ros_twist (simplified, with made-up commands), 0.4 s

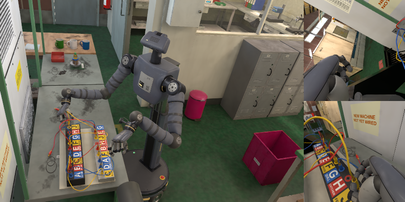R 587 -208 95, -10 70 -71, 99 16 2, 2, tips 18 35 107, 18 58 108, 6 46 63, -11 44 55, -22 42 51. L 611 330 256, 33 45 -83, -94 9 -32, 35, tips 15 -12 111, 15 -81 112, 7 -44 74, -10 -40 66, -21 -39 59. Base. Camera 1240 1012 1237, -64 -53 -55, -70 70 14

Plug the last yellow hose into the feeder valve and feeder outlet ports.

right_twist: {linear: {x: -0.005, y: 0.014, z: -0.028}, angular: {x: 0.00, y: -0.06, z: 0.00}}
right_gripper: {position: 0.000}
right_thumb: {thumb_x: 0.000, thumb_y: 0.000, thumb_z: 0.000}
right_index: {index_x: 0.000, index_y: 0.000, index_z: 0.000}
right_middle: {middle_x: 0.000, middle_y: 0.000, middle_z: 0.000}
right_ring: {ring_x: 0.000, ring_y: 0.000, ring_z: 0.000}
right_little: {little_x: 0.000, little_y: 0.000, little_z: 0.000}
left_twist: {linear: {x: 0.000, y: 0.000, z: 0.000}, angular: {x: 0.00, y: 0.00, z: 0.00}}
left_gripper: {position: 0.035}
left_thumb: {thumb_x: 0.000, thumb_y: 0.000, thumb_z: 0.000}
left_index: {index_x: 0.000, index_y: 0.000, index_z: 0.000}
left_middle: {middle_x: 0.000, middle_y: 0.000, middle_z: 0.000}
left_ring: {ring_x: 0.000, ring_y: 0.000, ring_z: 0.000}
left_little: {little_x: 0.000, little_y: 0.000, little_z: 0.000}
cmd_vel: {linear: {x: 0.000, y: 0.000}, angular: {z: 0.000}}
